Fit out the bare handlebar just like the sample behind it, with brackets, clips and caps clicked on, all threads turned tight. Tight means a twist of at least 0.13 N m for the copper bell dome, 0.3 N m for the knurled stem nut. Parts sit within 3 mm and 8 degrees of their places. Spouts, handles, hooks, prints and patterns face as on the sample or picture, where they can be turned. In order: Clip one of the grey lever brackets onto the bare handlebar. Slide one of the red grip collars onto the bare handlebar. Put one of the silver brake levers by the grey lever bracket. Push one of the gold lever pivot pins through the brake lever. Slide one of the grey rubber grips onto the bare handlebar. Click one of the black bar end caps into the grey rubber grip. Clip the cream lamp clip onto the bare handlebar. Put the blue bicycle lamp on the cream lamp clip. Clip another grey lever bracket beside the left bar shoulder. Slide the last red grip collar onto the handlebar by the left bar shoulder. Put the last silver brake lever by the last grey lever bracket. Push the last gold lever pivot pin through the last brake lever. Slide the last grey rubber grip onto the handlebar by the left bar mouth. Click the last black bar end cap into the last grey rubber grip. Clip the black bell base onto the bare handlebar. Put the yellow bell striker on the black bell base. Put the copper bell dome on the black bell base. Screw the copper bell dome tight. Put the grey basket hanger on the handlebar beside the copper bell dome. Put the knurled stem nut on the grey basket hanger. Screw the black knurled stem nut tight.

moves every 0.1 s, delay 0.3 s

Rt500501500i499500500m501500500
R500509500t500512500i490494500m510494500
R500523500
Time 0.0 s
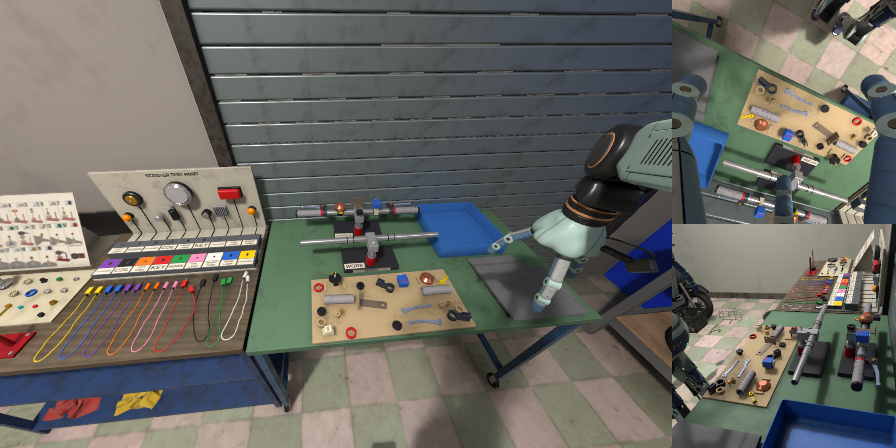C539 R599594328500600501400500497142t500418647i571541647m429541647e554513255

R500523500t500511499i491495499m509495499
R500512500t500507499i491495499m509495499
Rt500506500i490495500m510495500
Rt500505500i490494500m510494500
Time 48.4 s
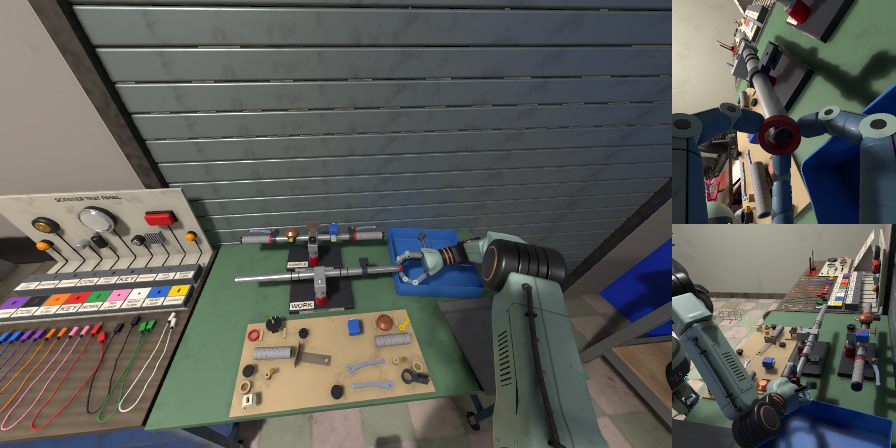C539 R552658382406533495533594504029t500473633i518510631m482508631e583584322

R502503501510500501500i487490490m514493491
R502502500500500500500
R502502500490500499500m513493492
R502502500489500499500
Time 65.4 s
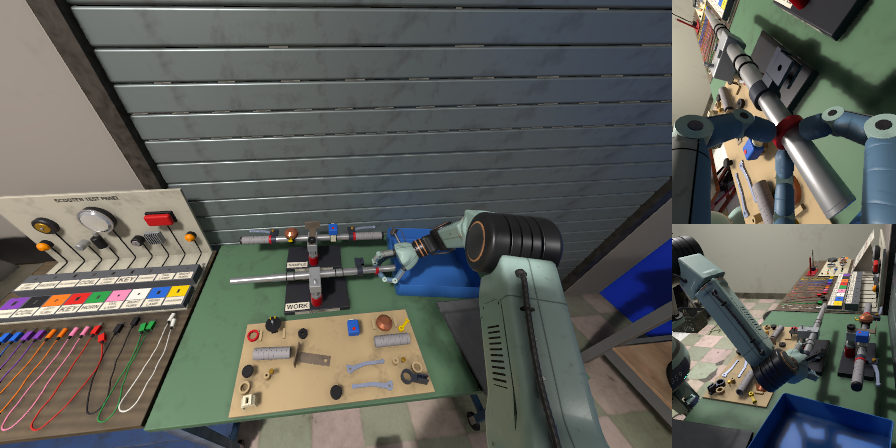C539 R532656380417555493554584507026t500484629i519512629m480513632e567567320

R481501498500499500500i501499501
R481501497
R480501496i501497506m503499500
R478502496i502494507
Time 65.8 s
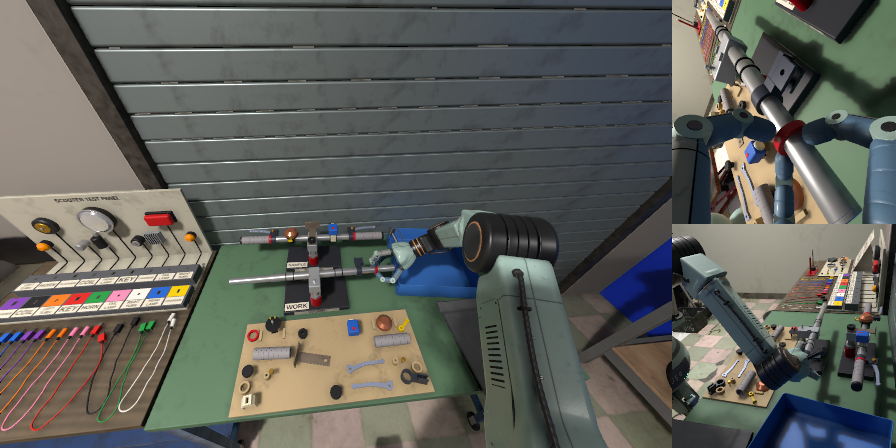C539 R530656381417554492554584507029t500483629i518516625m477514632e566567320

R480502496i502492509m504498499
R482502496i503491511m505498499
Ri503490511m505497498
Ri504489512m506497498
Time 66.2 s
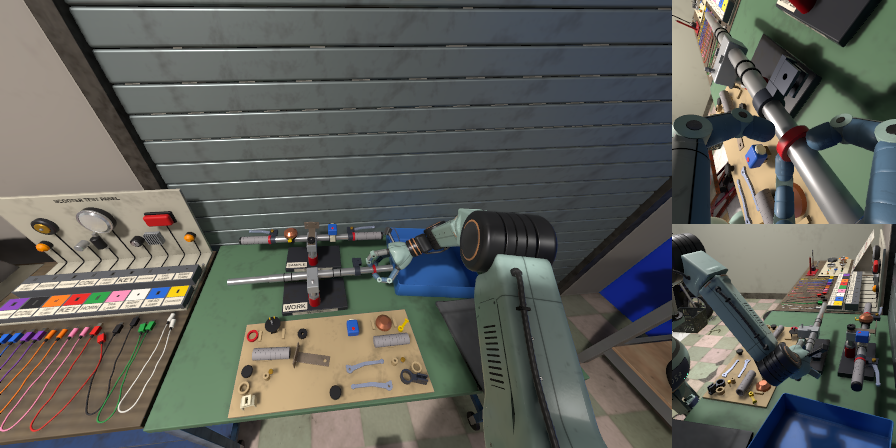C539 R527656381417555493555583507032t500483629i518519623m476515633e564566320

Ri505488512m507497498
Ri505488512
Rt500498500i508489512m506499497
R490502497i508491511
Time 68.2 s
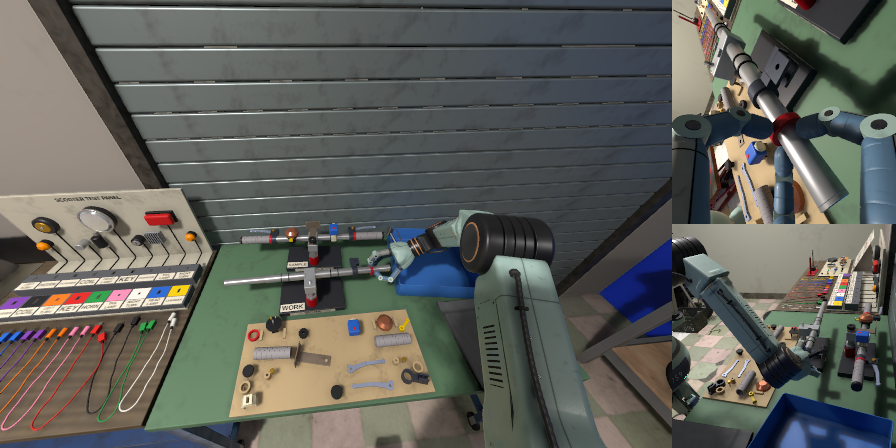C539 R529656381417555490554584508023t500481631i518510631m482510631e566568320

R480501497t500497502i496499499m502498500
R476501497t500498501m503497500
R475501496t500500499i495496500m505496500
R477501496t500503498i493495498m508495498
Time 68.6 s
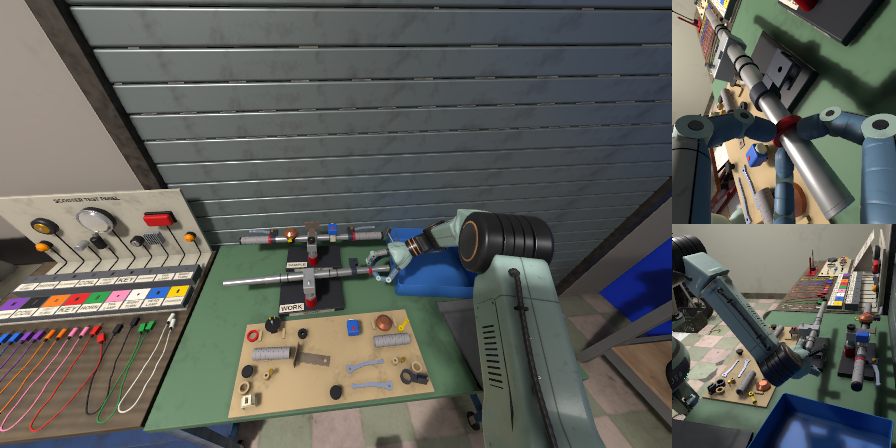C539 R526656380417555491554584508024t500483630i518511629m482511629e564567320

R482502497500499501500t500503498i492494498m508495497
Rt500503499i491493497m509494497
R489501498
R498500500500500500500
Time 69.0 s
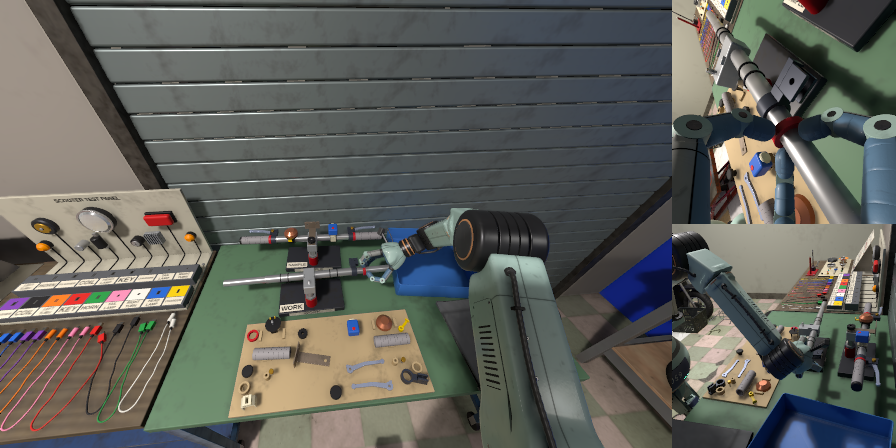C539 R521656380417555491554584508024t500483629i518512629m482511629e562565320

hold
Ri491495496
hold
hold
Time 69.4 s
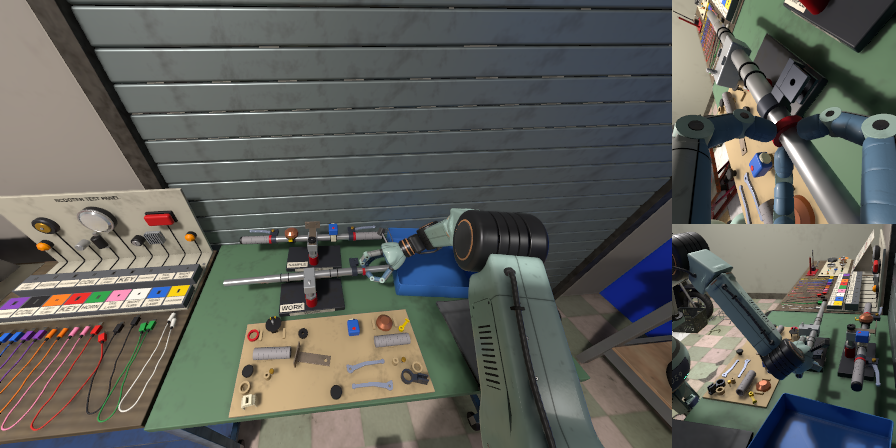C539 R522656380417555491554584508023t500484630i518511630m482510630e562565320

R494500498t500500499i494496498m507497497
R492500498t500499500i495497498m505498498
R488500497t500498501i496498499m504498499
R484500497t500495504i500500503m500500503
R485501497t500496503
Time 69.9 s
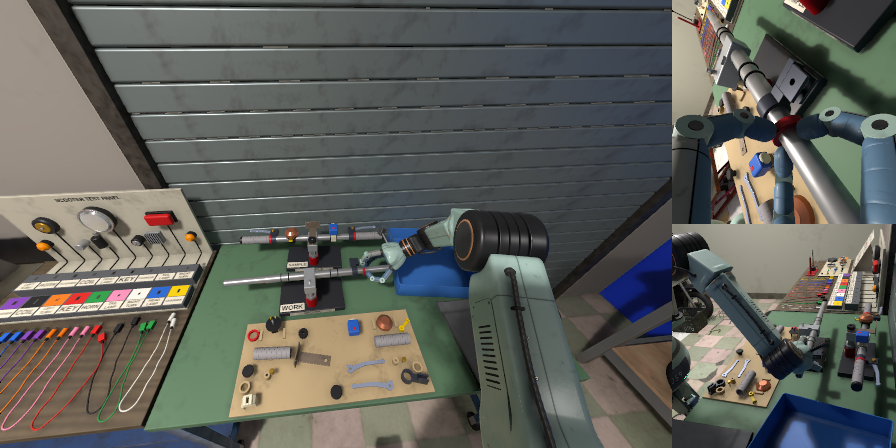C539 R522656380417555491554584508023t500484630i518511630m482510630e562565320

Ri500497504m499498504
R489502498i500497504
Ri500497504m498498504
Ri500497504
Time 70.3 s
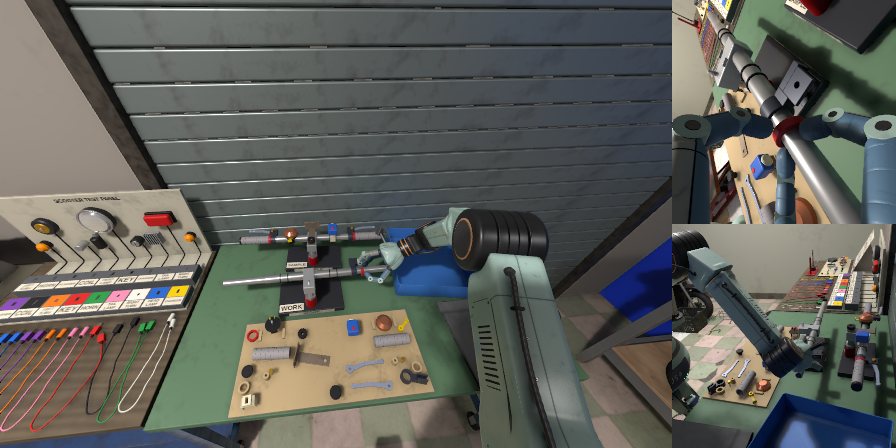C539 R520655380417555491554584508026t500481632i519513630m482512630e561564320

R498500500500500500500i500496504m498497504
hold
hold
Ri502497502m498498502
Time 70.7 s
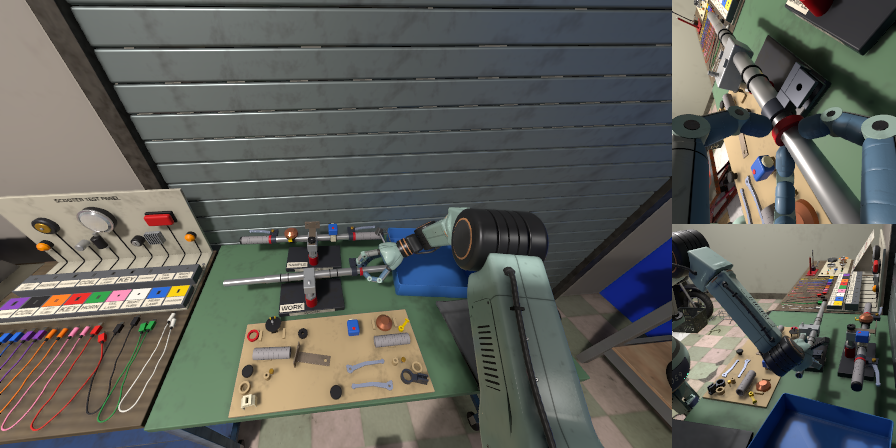C539 R520655380417555491554584508027t500479633i518512632m482512632e561564320

hold
R496501499i502497501m498498501
R497503498499499501500
R497504498
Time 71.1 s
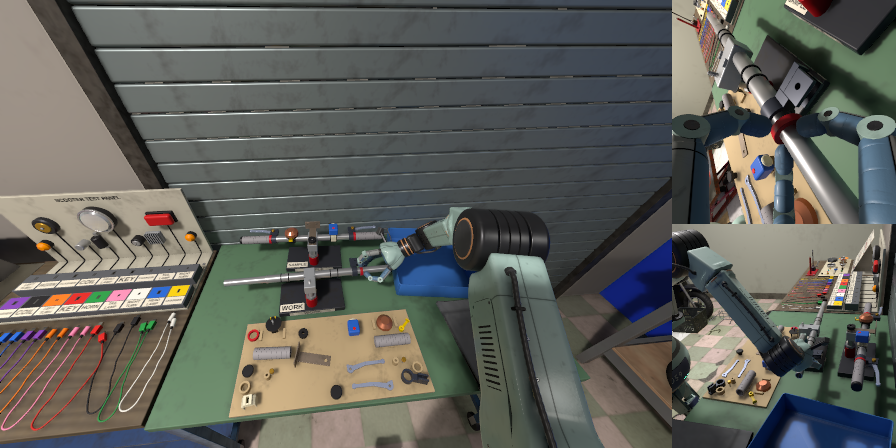C539 R521655380417555492554583508025t500479633i517511634m482511634e561564320

R492503498i502498501m499500500
R489501498i502499501m501502499
R489501498m502501498
Ri501499501
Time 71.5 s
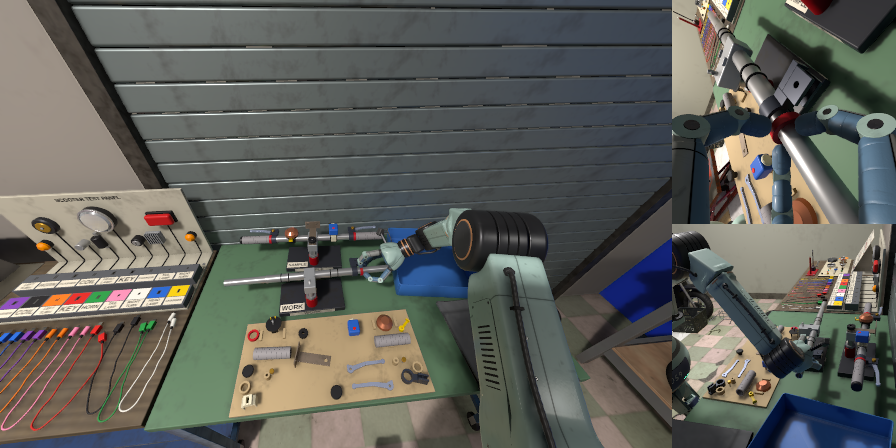C539 R521656380417554491554584508026t500479633i518509633m480509635e562565320

Rm503499499
Ri500498502m503499499
R492502499m504499499
R489502499i500498503m504498499
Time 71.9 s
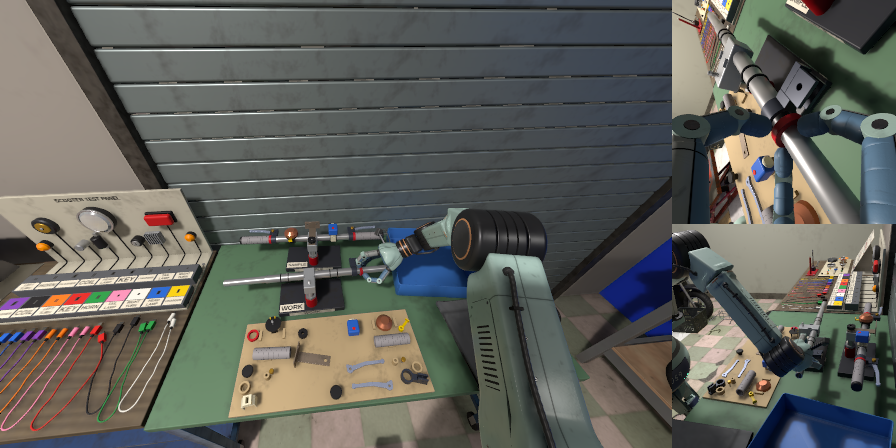C539 R519656379417554491554584507028t500479633i519511632m479511633e561565320

R486502498
R484502498i500498503m505497499
R484502498i499497504m506497499
Rm506496499
Rm507495499
hold
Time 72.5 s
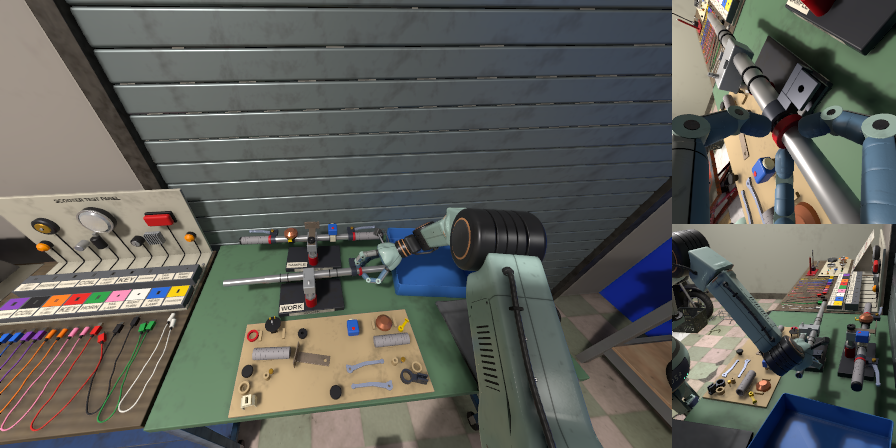C539 R518656379417555491554584507029t500479633i519511631m479513633e560564320

Rm508494498
R490501499t500496500i503499504m504496498
R498496500i504500504
R506491501i505500504
R513488502m503496497
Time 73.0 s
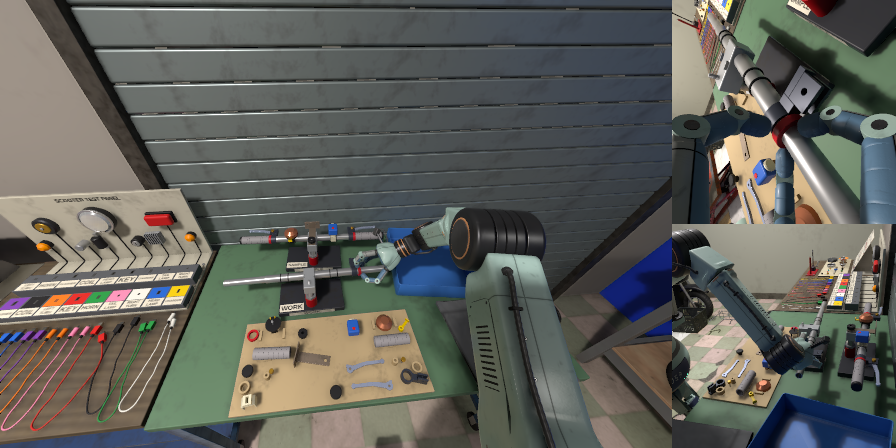C539 R517656379417555491554584507029t500479633i519511632m479513634e559564320

R516489502i502500500m499500499
R510494501i499501498m497502501
R503498500i498501497m496503501
Rm497502501
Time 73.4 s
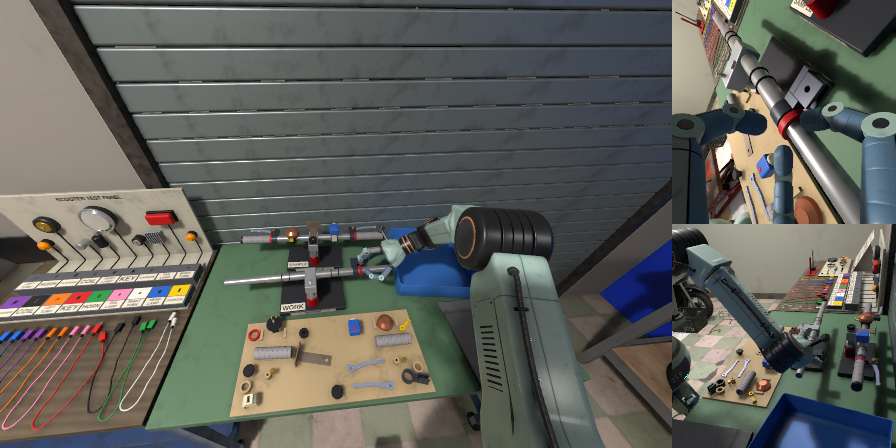C539 R521652380417554491554584508031t500475633i523511636m482510632e562563319

hold
R499498495502498499500t500501500i498499499m501500500
R497492481508494495500t500505498i493496496m506497497
R495490467515489491500t500502500i498499500m502499500
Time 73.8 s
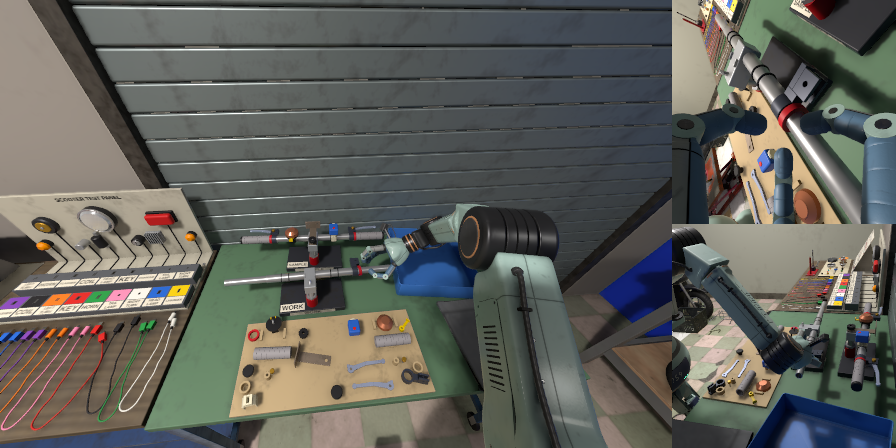C539 R524650380417554491554584508033t500475633i521512633m479512632e563563319

R494495460520484489500t500505498i493497497m506496497
R494503460522481487500t500499500i500501501m500500501
R494509465521479486500t500505498i493496497m506497497
R495511468520478486500t500499501i501500501m500501501
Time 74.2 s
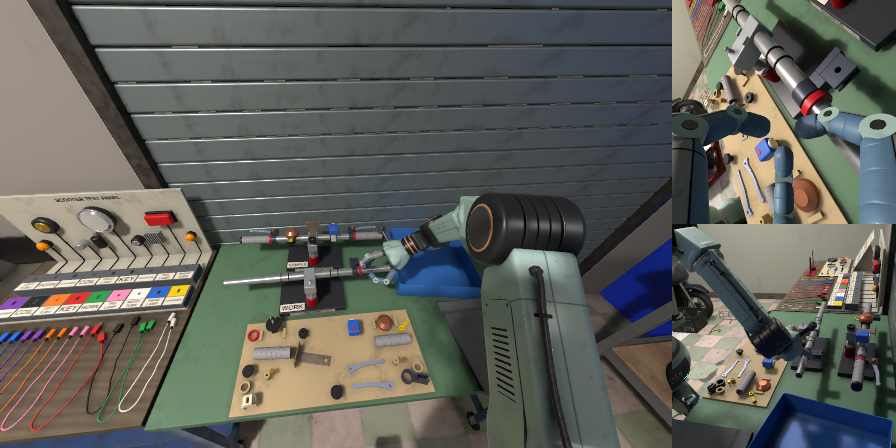C539 R522648370423563491559576527026t500478632i518510631m482510631e561553313

R495512469519477486500t500500502i503501502m498501502
R495511469518476485500t500499502m497502503
R495511470516475485500
R495511471514474485500
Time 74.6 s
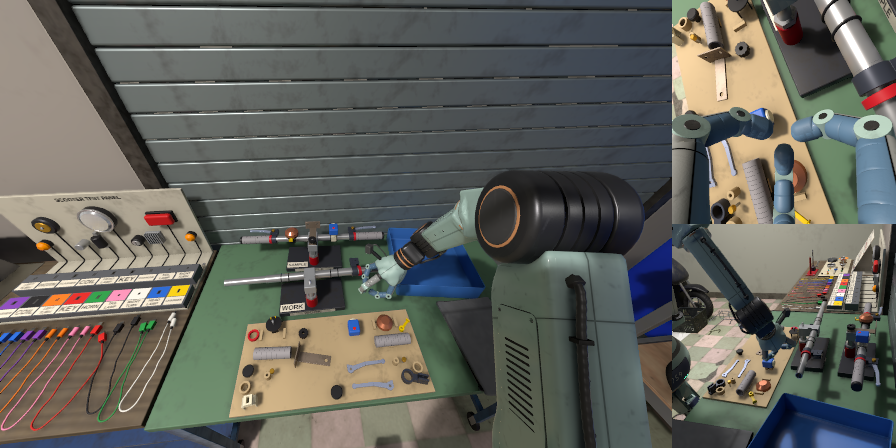C539 R521652355440580492557549566020t500480631i514508630m485509630e554539303

R495512470513473485500
R494512469511472485500
R494512469509473485500
R494514466508472485500
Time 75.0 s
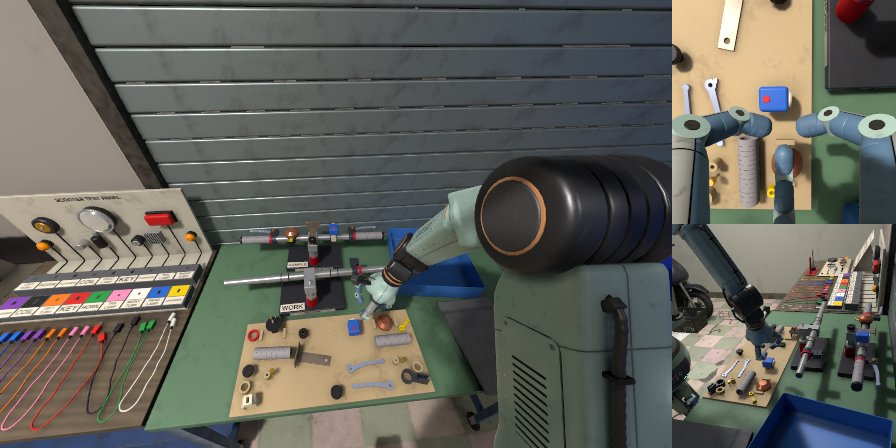C539 R519657344459591494538523590025t500480633i518510632m483510633e548531294

R494516463506472485500
R495518463504474486500
R496520470502481489500
R497519479501488493500
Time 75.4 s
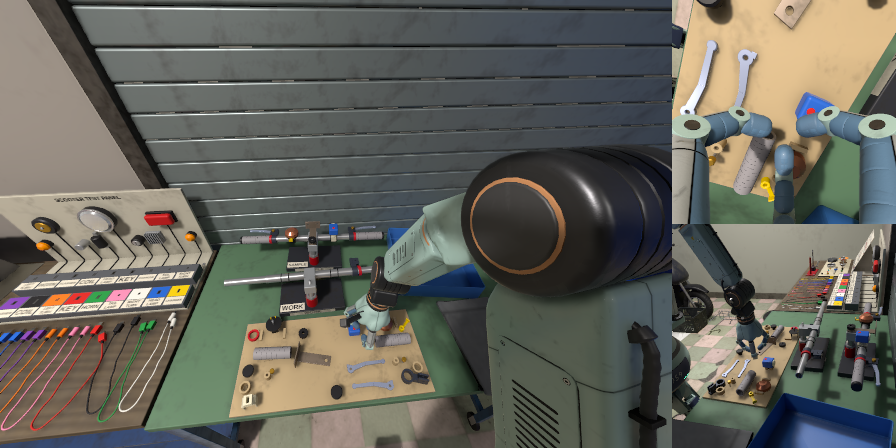C539 R517664328486599497494502600025t500480633i518510633m483510633e540527288

R498511490500494497500
hold
hold
hold
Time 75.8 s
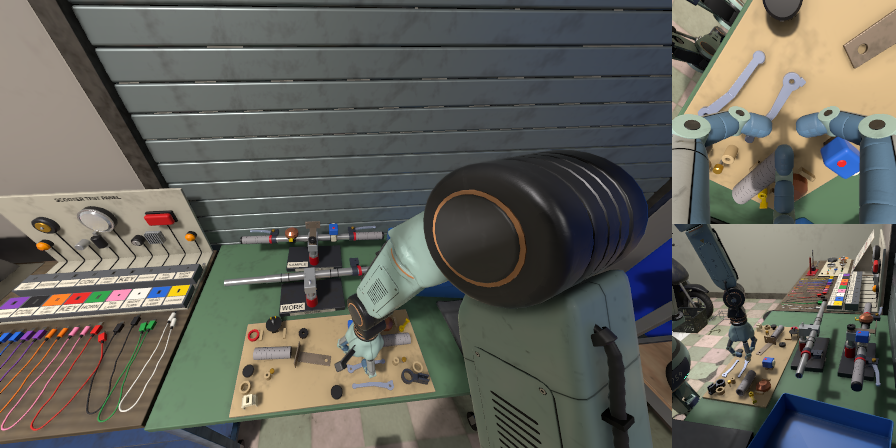C539 R515672316500600499470501595025t500480633i518510633m483510633e533529288

hold
R503500501
R505500501
hold
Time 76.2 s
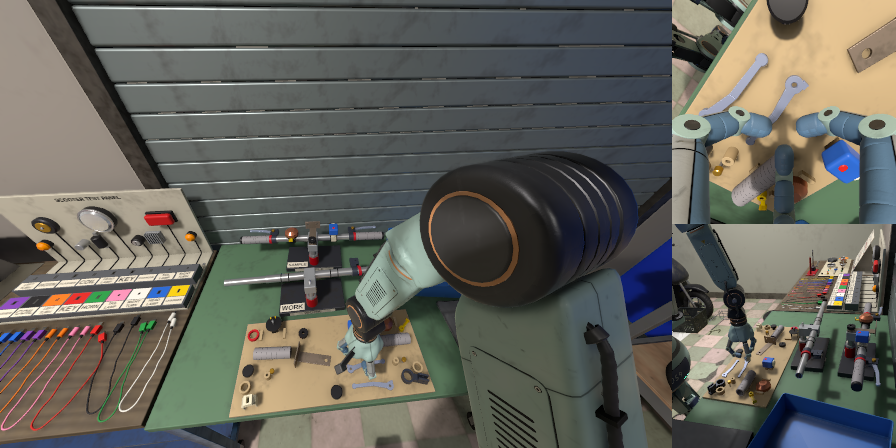C539 R515672316500600498469502595025t500480633i518510633m483510633e532529288

R501500500
hold
hold
R499514499
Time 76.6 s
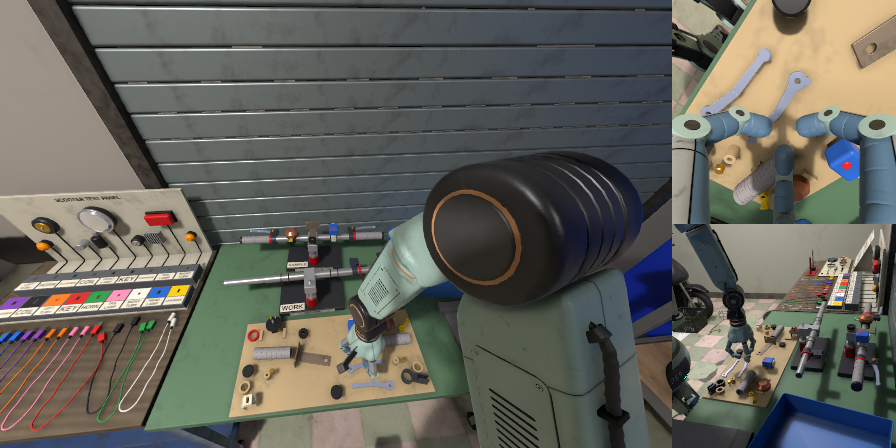C539 R517672316500600498469502595025t500480633i518510633m483510633e533529288

R498527499
R499528499
R500522499
R500512499
hold
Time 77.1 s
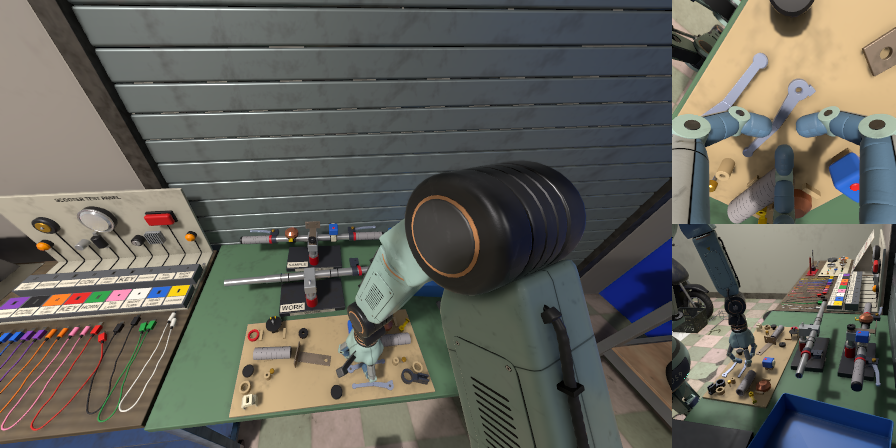C539 R516680316501600498469502595025t500480633i518510633m483510633e530533293

hold
Rt500506500i496498501m504498501
hold
Ri496498500m504498500
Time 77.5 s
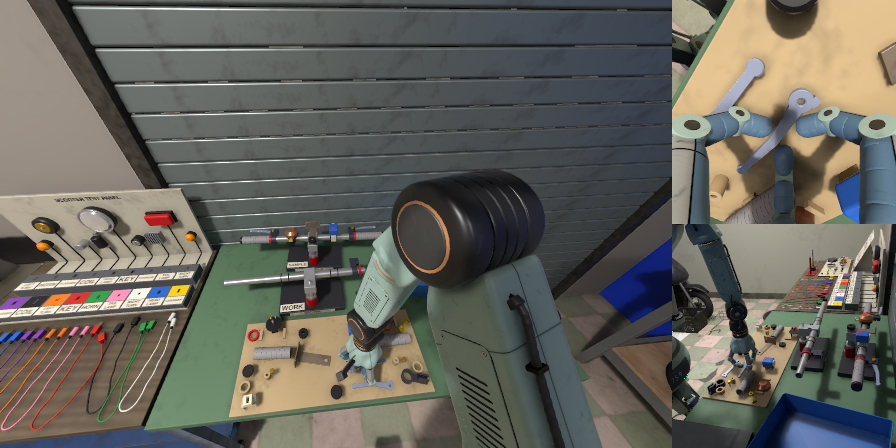C539 R516684316500600498469502595025t500480633i518510632m482510632e528537297

Rt500504500i495498500m505497500
Rt500499500i495497500m505497500
Rm501500500
Ri495497499m500500499
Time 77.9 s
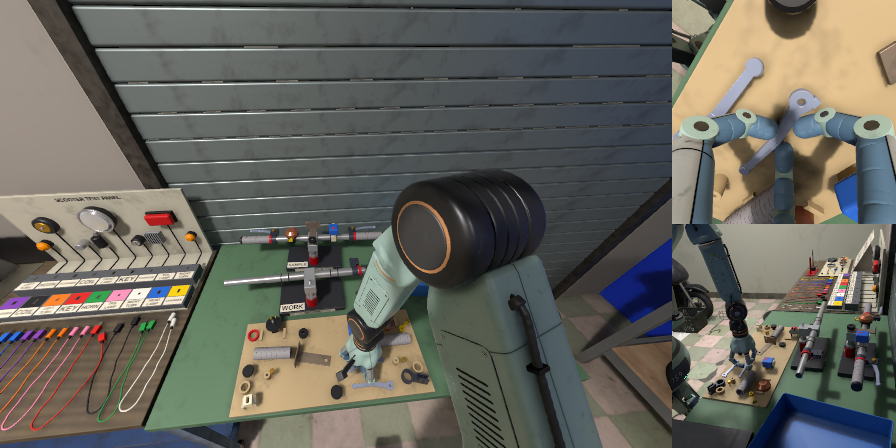C539 R516684316500600499469501595017t500485633i515509633m485508633e528537297

Ri495497499
Ri498498500
Rt500503498i498498498m503498498
R501500500t500504498i497498498m505497498
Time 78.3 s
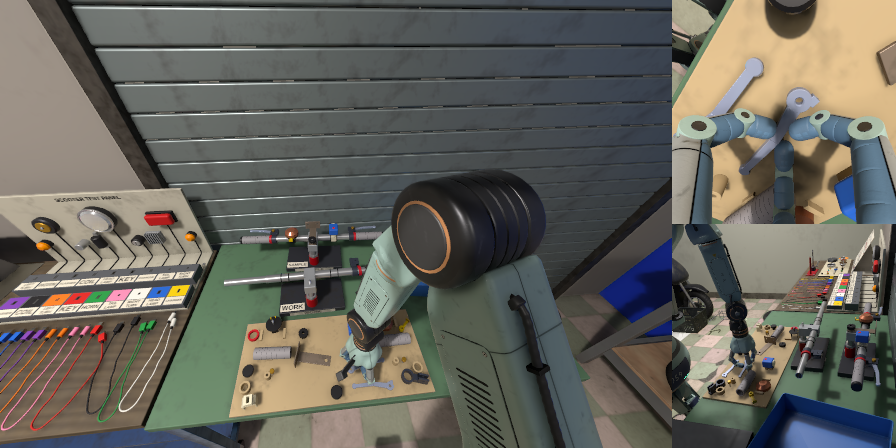C539 R516684316500600498469502595014t500484633i511507633m487508633e528537297

R501497500
R500492500
R500487500i499497498m501498499
R500485500i498497498m501498499
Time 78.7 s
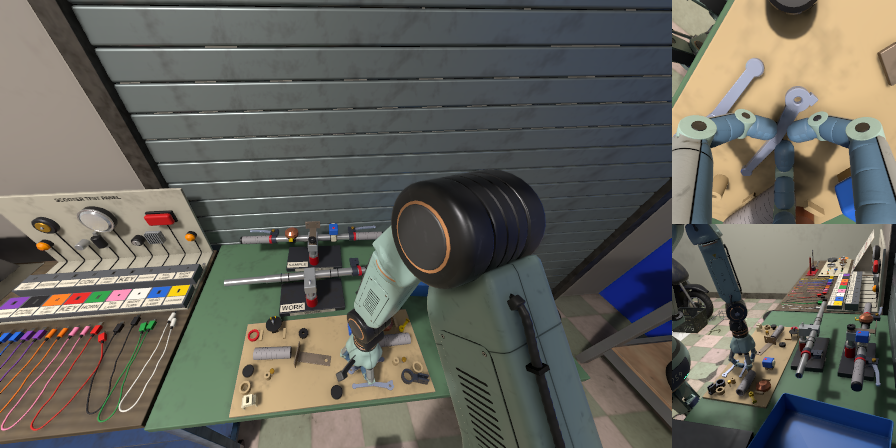C539 R516684316500600498469502595011t500484632i509506632m489507631e528537297

R500489500
hold
hold
hold
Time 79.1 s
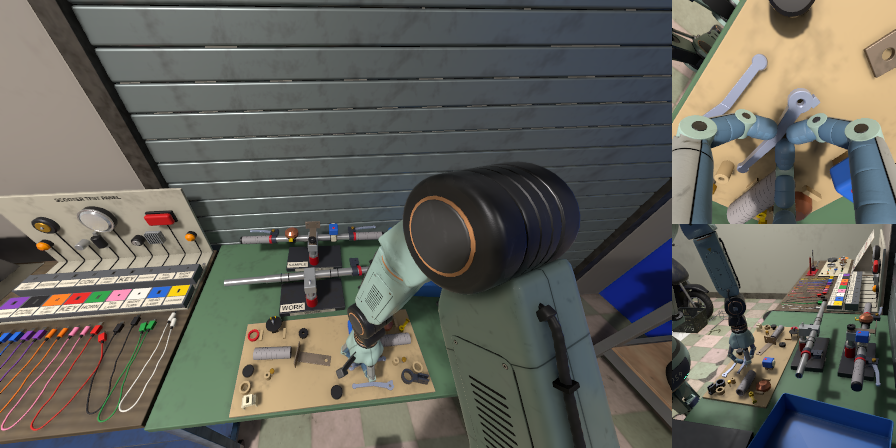C539 R516679316500600498470502595009t500485633i508507632m490507631e530534293

R487492502500500499500
R474484504500499499500
R462485506501498499500
R456490507501497499500
R453493508500496500500
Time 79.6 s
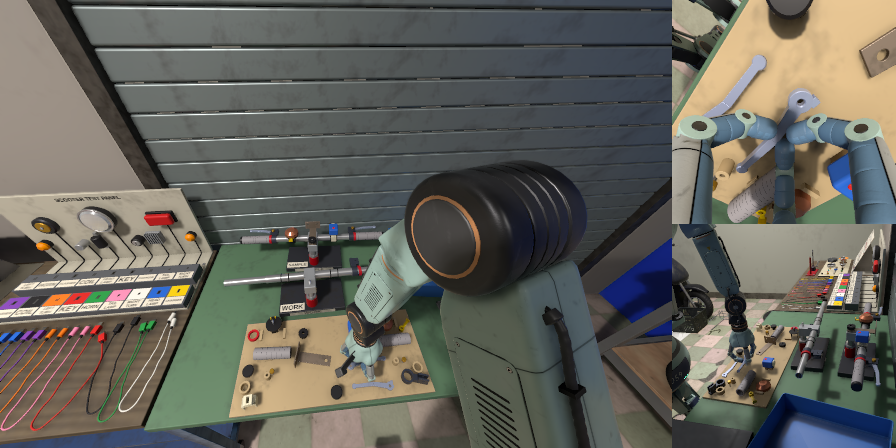C539 R514677316501600498469502595009t500485633i508507632m490507631e529532292

R453494508500496500500
R453494508501496499500
R454494508501496499500
R453494508501496500500
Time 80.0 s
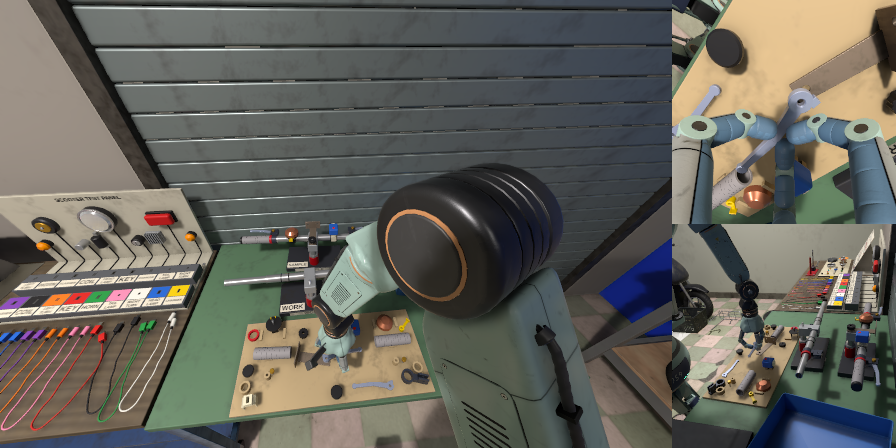C539 R499672319503600499466502594009t500485633i508507632m490507631e522532288

R453495508501495500500
R452497508501495499500i500497499
R452500508501495499500
R453503508501495499500
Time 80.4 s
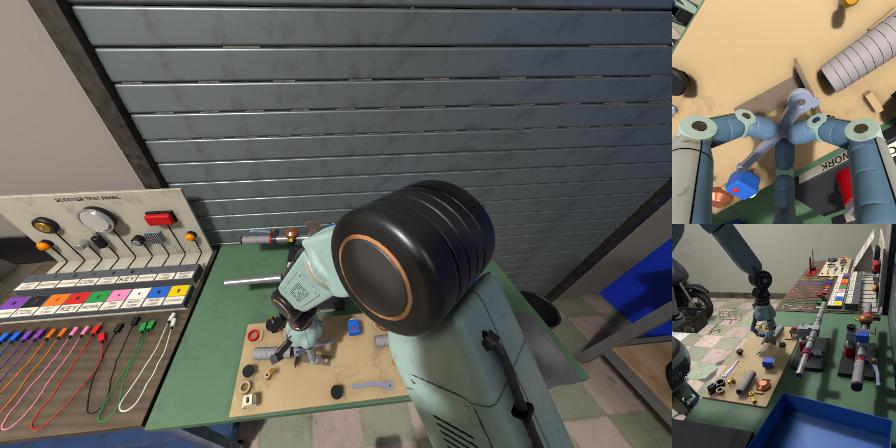C539 R476669323504600501460501592009t500485633i508507632m490507631e512536287

R453505508501495499500
R453507508501496500500
R452507508501496500500
R452507508501496500500
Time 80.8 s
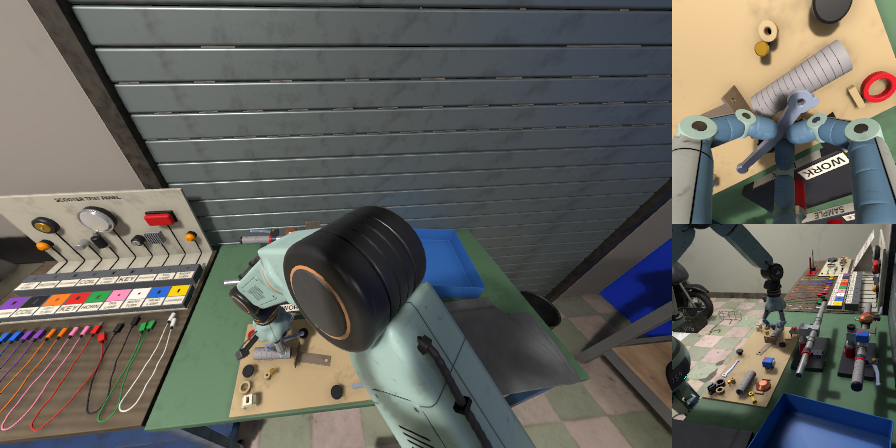C539 R457668326506600502454501589009t500485633i508507632m490507631e501545288

R453507508501496499500
R453508508501496499500
R455510507501497500500
R464515506501498501500
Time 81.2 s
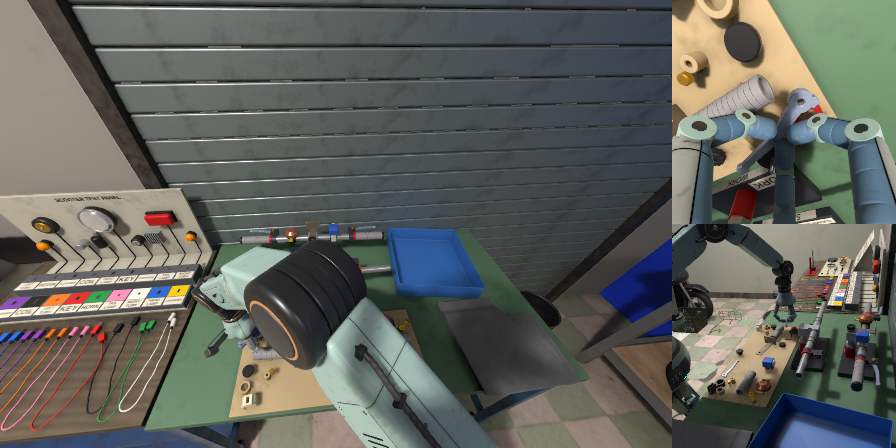C539 R434671329507600503448501585009t500485633i508507632m490507631e489558289

R476519504
R489513503
R497505501
hold
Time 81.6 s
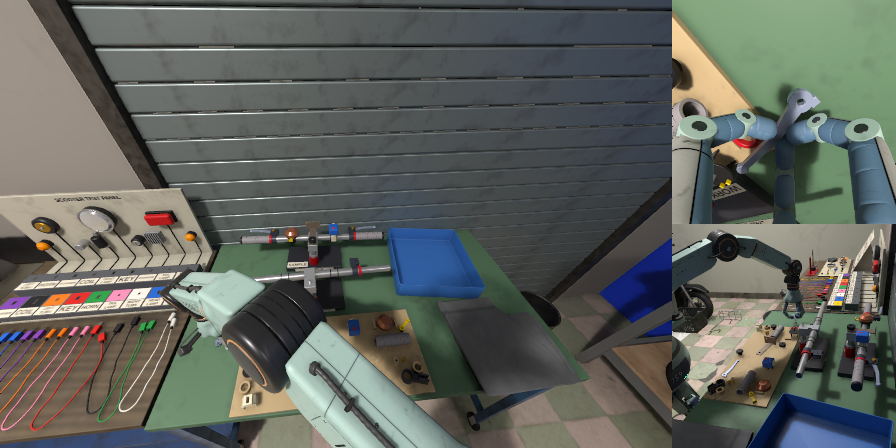C539 R416676332509600504444501583009t500485633i508507632m490507631e478577288

hold
R500510501
R501519501
R501515501
